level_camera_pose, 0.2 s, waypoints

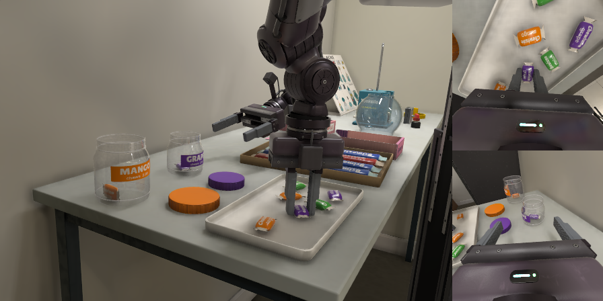R 20 180 900, -78 26 -58, -60 0 80, 110. L 132 247 612, 0 100 0, 100 0 3, 24. Base. Camera 265, 1 24 97, 100 -3 0
R505545475422526442440500580110 L533562403500600500600500503024 B500500500

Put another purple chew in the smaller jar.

L533561403500600500600500503021
